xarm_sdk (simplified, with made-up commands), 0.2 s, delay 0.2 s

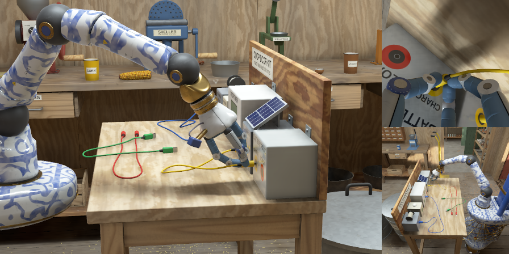R 620 -327 57, 53 -3 -85, -14 98 -12, 6, tips 0 -13 146, 8 7 144, -3 8 143. Base. Camera 305 -1695 474, 14 96 -23, 99 -15 -1
arm.set_servo_cartesian([620.0, -327.1, 57.2, -171.9, 31.0, -167.7])
arm.set_gripper_position(36)
arm.move_thumb(0.0, -13.5, 145.6)
arm.move_index(8.0, 7.3, 144.0)
arm.move_middle(-3.3, 7.9, 142.6)
base.move(0.0, 0.0, 0.0)

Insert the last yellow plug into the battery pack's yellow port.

arm.set_servo_cartesian([630.6, -327.3, 56.4, -171.9, 31.1, -167.6])
arm.set_gripper_position(134)
arm.move_thumb(0.0, 12.7, 128.3)
arm.move_index(-19.8, -11.7, 119.0)
arm.move_middle(18.6, -10.5, 120.4)
base.move(0.1, 0.0, 0.0)
